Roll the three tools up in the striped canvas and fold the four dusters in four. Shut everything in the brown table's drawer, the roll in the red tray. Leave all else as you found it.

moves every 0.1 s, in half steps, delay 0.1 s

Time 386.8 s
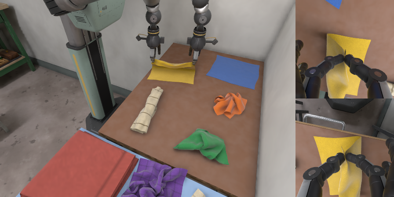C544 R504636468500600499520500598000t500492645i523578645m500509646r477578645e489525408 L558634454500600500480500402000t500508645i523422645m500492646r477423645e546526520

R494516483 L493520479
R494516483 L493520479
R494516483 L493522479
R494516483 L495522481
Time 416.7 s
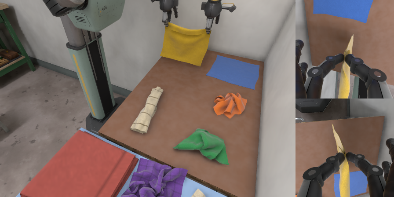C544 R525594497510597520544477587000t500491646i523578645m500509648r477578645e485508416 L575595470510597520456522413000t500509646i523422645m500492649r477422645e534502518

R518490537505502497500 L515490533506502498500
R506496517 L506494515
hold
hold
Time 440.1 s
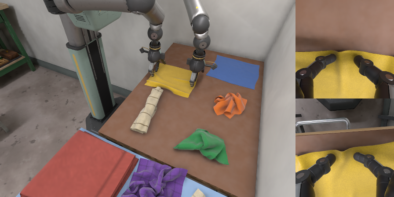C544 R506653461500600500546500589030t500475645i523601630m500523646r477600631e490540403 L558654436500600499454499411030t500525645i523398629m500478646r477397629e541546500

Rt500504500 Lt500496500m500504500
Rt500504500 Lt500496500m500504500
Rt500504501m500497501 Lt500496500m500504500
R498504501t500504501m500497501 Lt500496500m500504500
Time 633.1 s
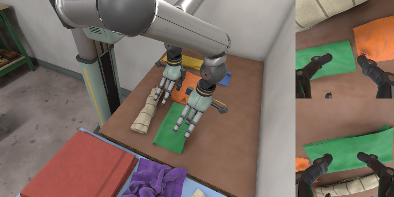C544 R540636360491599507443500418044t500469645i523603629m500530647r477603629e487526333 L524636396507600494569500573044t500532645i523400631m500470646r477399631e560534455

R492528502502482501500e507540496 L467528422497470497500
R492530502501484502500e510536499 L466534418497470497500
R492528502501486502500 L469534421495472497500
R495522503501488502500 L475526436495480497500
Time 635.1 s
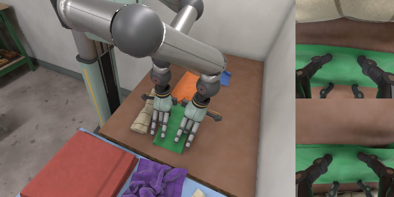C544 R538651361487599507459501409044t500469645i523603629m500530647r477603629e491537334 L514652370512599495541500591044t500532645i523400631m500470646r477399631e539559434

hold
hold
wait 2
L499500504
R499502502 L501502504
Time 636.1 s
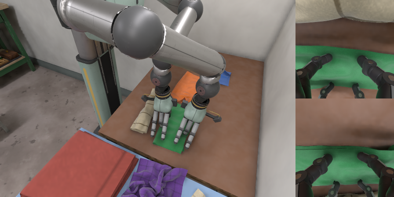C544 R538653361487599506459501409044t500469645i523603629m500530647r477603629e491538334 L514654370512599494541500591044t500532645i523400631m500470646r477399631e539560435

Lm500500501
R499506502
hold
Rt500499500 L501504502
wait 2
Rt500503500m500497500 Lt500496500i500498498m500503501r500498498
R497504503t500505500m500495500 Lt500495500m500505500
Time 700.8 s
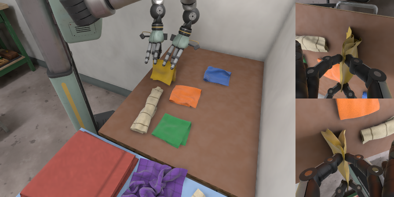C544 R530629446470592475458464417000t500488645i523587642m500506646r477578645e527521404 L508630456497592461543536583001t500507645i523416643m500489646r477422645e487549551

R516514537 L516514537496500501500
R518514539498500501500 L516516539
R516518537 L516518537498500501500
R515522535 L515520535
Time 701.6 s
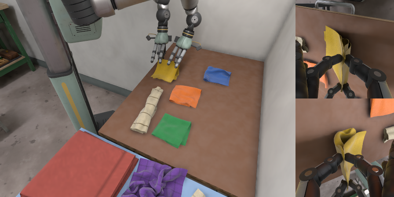C544 R537639462468591473458461418000t500488645i523587642m500506646r477578645e526531426 L516640471496591459543539582001t500507645i523416643m500489646r477422645e481554562

R513532528 L511532528
R514530529501500498500 L513530528502500499500e497506505
R514528531503500497500e485532547 L514528531e499504504
R514522529 L514522531501500498500e495504505
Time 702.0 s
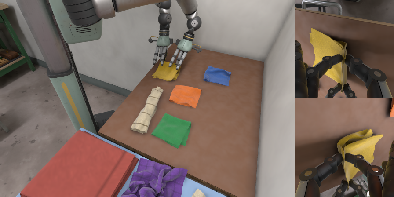C544 R541646468469592474457462418000t500488645i523587642m500506646r477578645e524538435 L519647478496591460543538582001t500507645i523416643m500489646r477422645e480557563

R511514526503500497500 L511516526503500497500
R506512517 L507512519
R504504507 L504504507
hold
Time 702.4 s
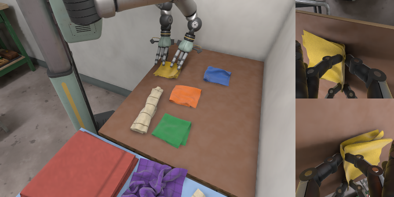C544 R543650474470592475457464417000t500488645i523587642m500506646r477578645e522543442 L522650483497592461543536583001t500507645i523416643m500489646r477422645e479557565

hold
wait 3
R499500496
hold
hold
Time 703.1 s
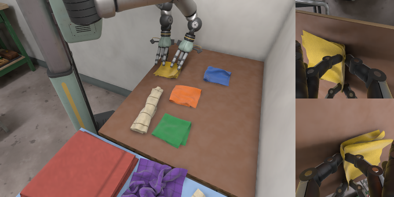C544 R543650474470592476457464417000t500488645i523587642m500506646r477578645e521543442 L522651483497592461543536583001t500507645i523416643m500489646r477422645e479557565

L498498499
hold
R497498497i500503498 Lt500485492i500495497
Rt500509496i500504497m500487493r500506497 Lt500492495m500515493r500493497
Rt500498499i500508494m500502498r500514492 Lt500505499i500490493m500502498r500486493
Rt500491500i500514489m500513500r500523485 Lt500513500i500488491m500492500r500482489
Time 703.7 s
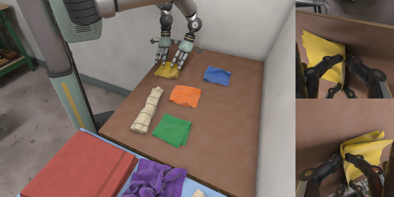C544 R543650474470592476457464417000t500488645i523587641m500506646r477580644e521543442 L522651483497592461543536583001t500508645i523413641m500489646r477419644e479557565

Rt500490501m500515501 Lt500514500m500490501
Rt500490501m500514502r500513490 Lt500513500i500491493m500490501r500487491
Rt500495501m500506501 Lt500507500m500495501r500492494
Rt500498500i500506495 Lt500502500r500494496
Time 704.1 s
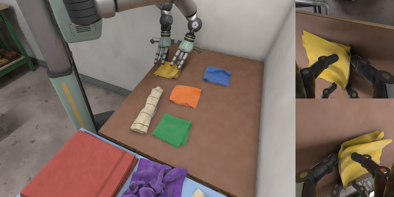C544 R544650473470592476457464417023t500479645i523597634m500520647r477601630e521543442 L522651483497592461543536583023t500521645i523404635m500480646r477402632e479557565

Li500496497r500497498
Li500496496
R498498499 Lm500501500
R498498501504500499500 L501498502503500497500i500496497
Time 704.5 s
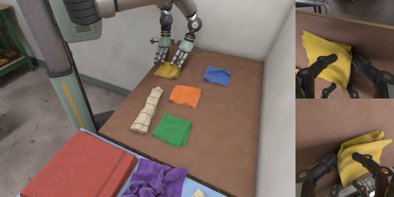C544 R544650474470592476457464417025t500478645i523602630m500520647r477602629e521543442 L522651483497592461543536583025t500522645i523401632m500479647r477398629e479557565

R501496504506500498500 L503496505505500497500
R503496505509500496500 L504496507509500496500
R504498509511500493500 L505498511513500495500
R505500511513500493500 L505498513513500493500
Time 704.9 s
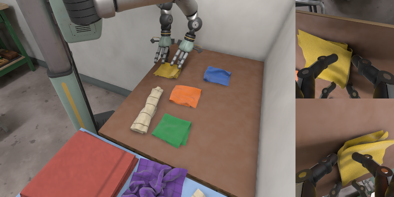C544 R545649475473594480456470415025t500478645i523602630m500520647r477603629e523542439 L523650485500594466544531584024t500522645i523397629m500480647r477397629e479556564

R506500515513500495500 L506498515513500493500
R506500515513500495500 L506500517513500495500
R504500515513500493500 L508500516513500493500
R506500515513500493500 L508500514513500493500
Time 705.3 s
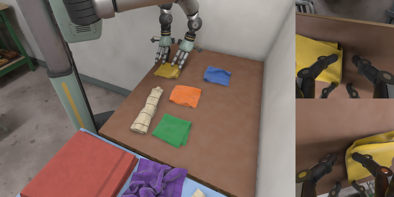C544 R546650479477597490455480413025t500478645i523602630m500520647r477603629e525541434 L525651489505597475545520587024t500522645i523397629m500480647r477397629e481554563

R506500515513500493500 L506498515513500495500
R508496514513500495500 L506494517513500493500
R508488514513500495500 L506488517511500493500
R508476514511500493500 L504478515511500495500
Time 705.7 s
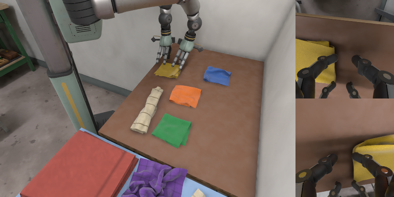C544 R548650483481598499455490411025t500478645i523602630m500521647r477603629e527540429 L527650493510598484546510588024t500522645i523397629m500480647r477397629e482551561

R505468513509500494500 L504468514511500495500
R504470509507500496500 L503470510507500496500
R503478505506500498500 L500478506503500497500
R501488502 L499488502
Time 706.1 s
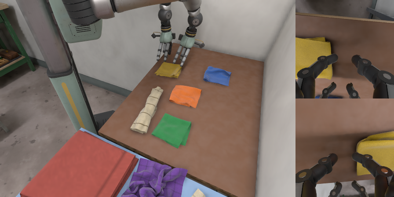C544 R550644486485599505454498411025t500478645i523602630m500521647r477603629e528537424 L528645496513599490546503589024t500522645i523397629m500480647r477397629e482547561

R500494500 L498494501502500499500
L498498501
hold
R499498496t500498500m500501500
R506492490499506498500t500495500m500505500 L496496501500502500500
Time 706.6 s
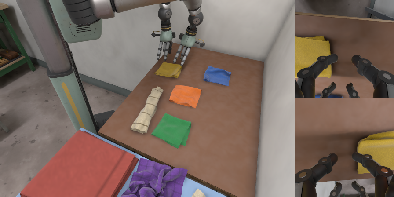C544 R551643486485599506454498411025t500478645i523602630m500521647r477603629e528536423 L528644496513599491546502589024t500522645i523397629m500480647r477397629e482546561

R516486483499514496500t500492500m500508500 L494490502500504500500
R529478476499522496500t500489500m500510500 L490486503500506500500
R537472468499530496500m500508500 L489482505502508499500
R537472468498532494500 L489482507502510499500
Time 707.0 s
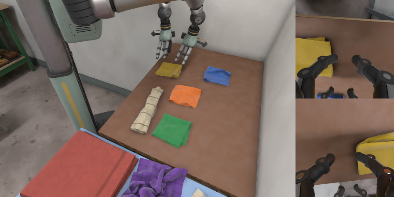C544 R555640483488599506446499416038t500472645i523602630m500527647r477603629e528535420 L527642497513599491549502587024t500522645i523397629m500480647r477397629e482545562

R535476468497532495500 L489484505501510498500
R532482471497530495500t500499500 L489486505501510498500
R528486474497530497500 L491488506500510500500
R523492476497532497500 L493490506501510502500
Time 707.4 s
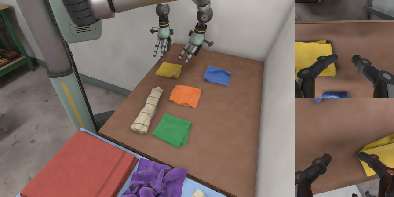C544 R563635476493600507427500432048t500466645i523602630m500532647r477603629e529533414 L525639498513599491555500583024t500522645i523397629m500480647r477397629e481542564

R521498478497532497500 L493492504502512501500
R517500479498532499500 L492492502502512501500
R515498479498532499500 L492494502501510502500
R514498482496530499500 L492494502501510502500
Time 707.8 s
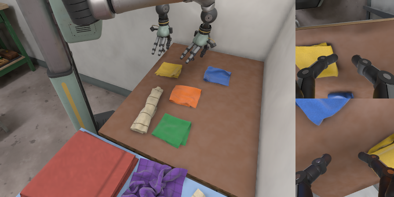C544 R569635471496600506413499451048t500466645i523602630m500532647r477603629e529534411 L524637499512599491562500578024t500522645i523397629m500480647r477397629e480541565

R511500485496530499500 L492496502502510501500
R511500485498530499500 L493496504502510501500e501490498
R512498482498532499500 L495496503501512502500e499490498
R510498483496532499500e500508508 L496494501500510500500
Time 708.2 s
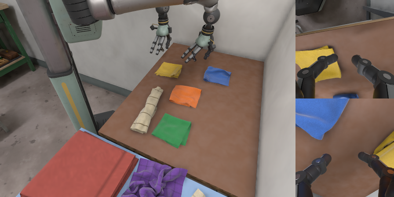C544 R572635467498600505404499473048t500466645i523602630m500532647r477603629e530536410 L522637500509599491568500573024t500522645i523397629m500480647r477397629e480539565

R509498485496532499500e500504508 L494494502502510501500
R511498487498530499500 L493494504502510501500
R510502483498530499500 L491498504501510502500
R512498482496532499500 L493494504500512500500
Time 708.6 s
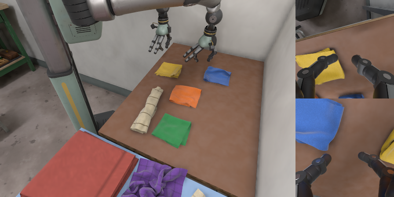C544 R575635464499600502400499497048t500466645i523602630m500532647r477603629e530537410 L521636500508599491574500567024t500522645i523397629m500480647r477397629e480538565

R514500482496532499500 L493494504502512501500
R514504484498530499500 L491494504502516501500
R516508481498530499500 L489494505505522503500
R518512481499530498500 L487494507505528503500
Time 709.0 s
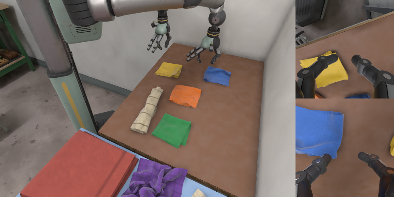C544 R579636460500600500402500521048t500466645i523602630m500532647r477603629e530539410 L520635501506599492580500559024t500522645i523397629m500480647r477397629e479536565

R518516481499530498500 L487494507505530503500
R514516484500526500500 L487494507505524503500
R512512489500518500500 L489494505502518501500
hold
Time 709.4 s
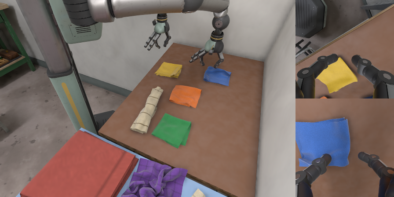C544 R583639457500600500409500542048t500466645i523602630m500532647r477603629e530543411 L518634503503600495591500542024t500522645i523397629m500480647r477397629e479534564

R499500498499502498500
hold
hold
R496498499
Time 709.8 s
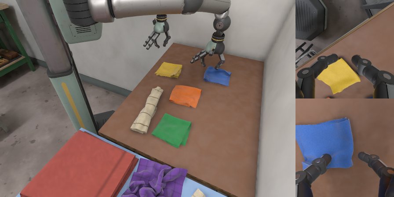C544 R584640456500600500411501546048t500466645i523602630m500532647r477603629e530544411 L517634503502600494592500539024t500522645i523397629m500480647r477397629e479534565

hold
R496500499t500504500m500496500
R494504502t500502499m500496499
R491512504t500507499i500498501m500489498r500497503
R487518505t500502500i500500499m500498500r500500501
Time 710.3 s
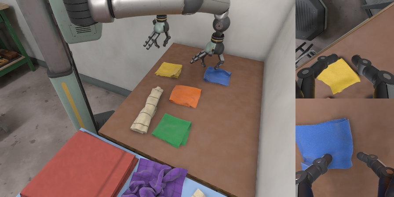C544 R584641456500600500411500546043t500468645i523602630m500529646r477602629e530544411 L517634503502600494592500539024t500522645i523397629m500480647r477397629e479534565

R489522505t500504499i500500499m500495499
R491524504t500501501i500502498m500502501r500501499
R492526502i500501500
R494524502r500502498
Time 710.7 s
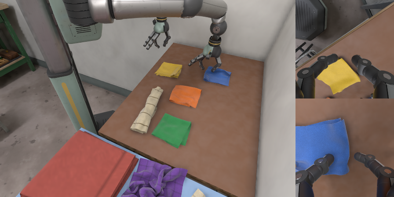C544 R582647457500600500411500546036t500472645i523602629m500525646r477601631e530547412 L517634503502600494592500539024t500522645i523397629m500480647r477397629e479534565

R496520501i500500501
R496516501m500501500
R496510501
Ri500501499
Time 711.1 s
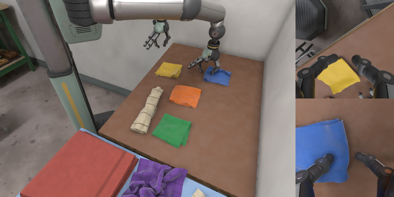C544 R582651458500600499411500546037t500472645i523601630m500527647r477601631e530550413 L517634503502600494592500539024t500522645i523397629m500480647r477397629e479534565

R498498499i500502498
hold
hold
hold
hold
R496498501
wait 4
R498500501
R498502501
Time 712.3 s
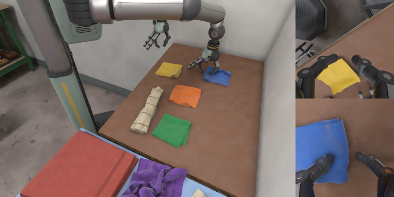C544 R582651458500600500411501546038t500472645i523601631m500527647r477601631e530550413 L517634503502600494592500539024t500522645i523397629m500480647r477397629e479534565

R496502499
R496502499
R498502499
R498504499
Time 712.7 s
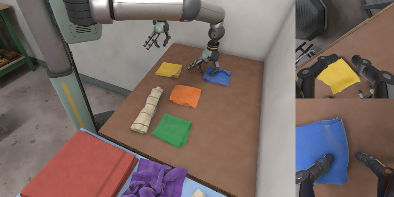C544 R582652458500600500411501546038t500472645i523601631m500527647r477601631e530551413 L517634503502600494592500539024t500522645i523397629m500480647r477397629e479534565

R496504499
Rt500499499
hold
R498504499501500502500
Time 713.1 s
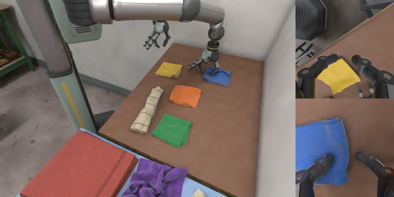C544 R582653458501600499411501546038t500472645i523601631m500527647r477601631e530551414 L517634503502600494592500539024t500522645i523397629m500480647r477397629e479534565

hold
R496502499
R497502497t500502501i500502498m500497500r500502498
R501500496t500503501m500495500
R505500495t500503501
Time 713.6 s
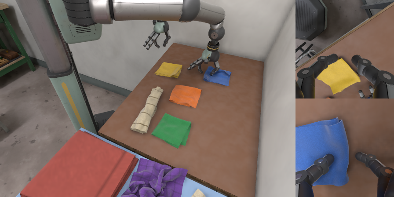C544 R582653458500600499411501546037t500472644i523601631m500527647r477601631e530551414 L517634503502600494592500539024t500522645i523397629m500480647r477397629e479534565

R507502494t500504501m500495500
R506502492t500503501m500495500
R506502492t500503501m500495500
R506502492t500503501m500495500
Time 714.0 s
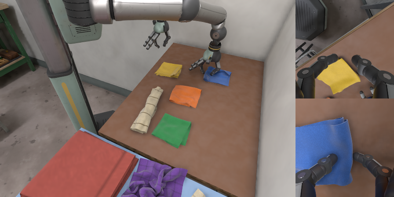C544 R584653457500600500411500546024t500479644i523600631m500521647r477600632e529552415 L517634503502600494592500539024t500522645i523397629m500480647r477397629e479534565

R506502492t500503501m500495500
R505502495t500503501m500495500
R501502496t500503501m500495500
Rt500503501m500495500
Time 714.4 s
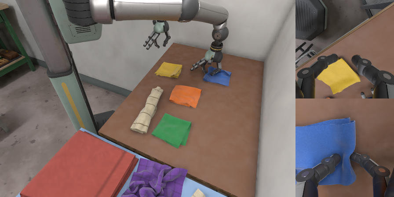C544 R586653456500600500411500546013t500485644i523600631m500516647r477600632e529552417 L517634503502600494592500539024t500522645i523397629m500480647r477397629e479534565

Rt500503501m500495500
Rt500503501m500495500
Rt500504501m500494500
Rt500502500m500494499
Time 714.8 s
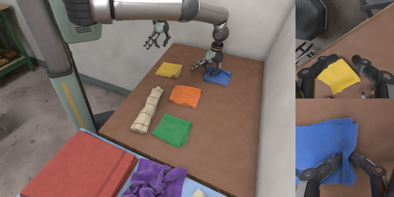C544 R586653456500600500411500546006t500488645i523600631m500512647r477600632e529552417 L517634503502600494592500539024t500522645i523397629m500480647r477397629e479534565

R494502500t500499500m500493499
Rm500492499
Rm500492499
Rt500502499m500496498
Rt500509497i500501499m500488494r500501499
Rt500514494i500498502m500480489r500498502
R495500497t500517492i500495504m500475486r500495504
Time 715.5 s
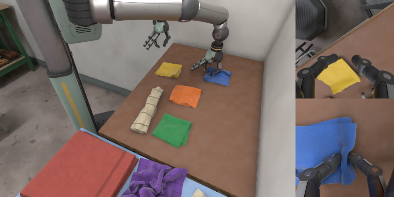C544 R586653456500600500411500546002t500487645i523600632m500507647r477600632e529552417 L517634503502600494592500539024t500522645i523397629m500480647r477397629e479534565

R495494497t500516493i500493505m500476487r500493505
R498488499i500493505r500493505
R499480498i500493505r500493505
R499476498i500493504r500493504
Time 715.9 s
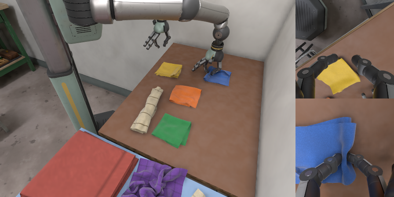C544 R586651456500600500411500546001t500488645i523592637m500507647r477592638e529552416 L517634503502600494592500539024t500522645i523397629m500480647r477397629e479534565

R499476496i500493504r500493504
R497478497502502499500
R498482499i500494503r500495503
R498488499i500494503r500495503
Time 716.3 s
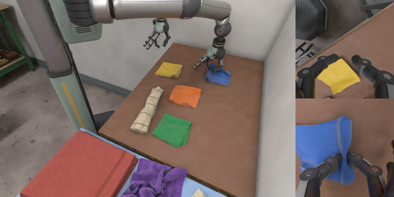C544 R587647455500600501411500546001t500488645i523585642m500507647r477585642e530549414 L517634503502600494592500539024t500522645i523397629m500480647r477397629e479534565

hold
Ri500496502
Ri500497501r500499500
hold
R498494499
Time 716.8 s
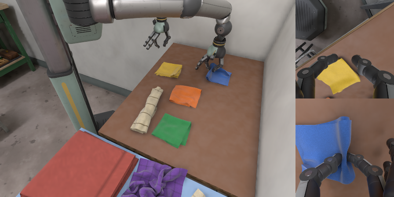C544 R587646455500600501411500546001t500488645i523578645m500507647r477580645e530548414 L517634503502600494592500539024t500522645i523397629m500480647r477397629e479534565

R501486496r500498501
R503476495
R506466492
R508462492
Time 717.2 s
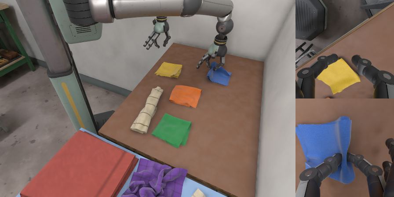C544 R588642455500600501411500546001t500488645i523577645m500507647r477579645e530547414 L517634503502600494592500539024t500522645i523397629m500480647r477397629e479534565

R506460492
R505460495
R504458493
R504460493
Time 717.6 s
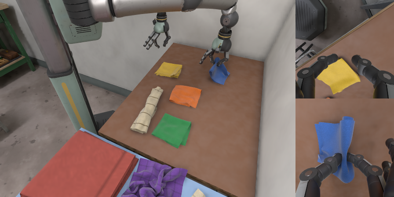C544 R590634453500600501411500546001t500488645i523577645m500507647r477578645e530542414 L517634503502600494592500539024t500522645i523397629m500480647r477397629e479534565

R504458493
R498460492e497472511
R492460494e497466503
R486462495 L498500499502500499500
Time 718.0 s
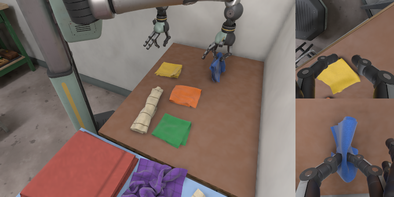C544 R591625452500600501411500546001t500488645i523577645m500507647r477578645e530537414 L517633503502600495592500539024t500522645i523397629m500480647r477397629e479533565

R478464495
R481464499e496472491
R481478499e496474499
R485484500e499488502
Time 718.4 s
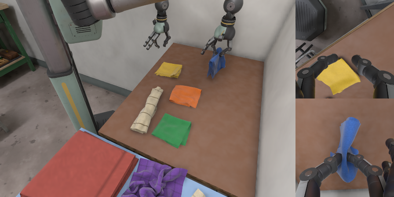C544 R588618451500600501411500546001t500488645i523577645m500507647r477578645e529529409 L517634503502600495592500539024t500522645i523397629m500480647r477397629e480534564

Re500500506
hold
L498498501
hold
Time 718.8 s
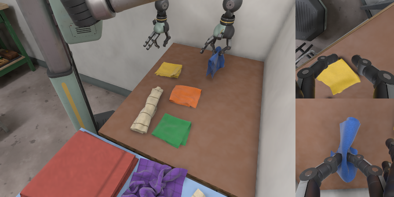C544 R587617452500600501411500546001t500488645i523577645m500507647r477578645e528527408 L517634503502600495592500539024t500522645i523397629m500480647r477397629e479534564

hold
hold
hold
hold
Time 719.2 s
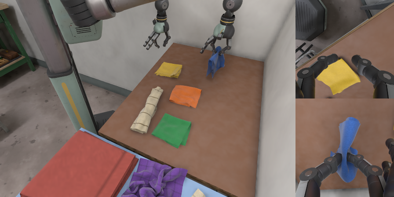C544 R587617452500600501411500546001t500488645i523577645m500507647r477578645e528527408 L517634503502600495592500539024t500522645i523397629m500480647r477397629e479534564

hold
hold
hold
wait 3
R481490499500498500500
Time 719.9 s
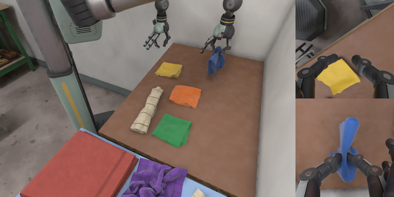C544 R587617452500600501411500546001t500488645i523577645m500507647r477578645e528527408 L517634503502600495592500539024t500522645i523397629m500480647r477397629e479534564

R463482499500494500500
R445474496500490500500e493464465
R430472493498488501500e489458459
R422478495498486501500e488470455
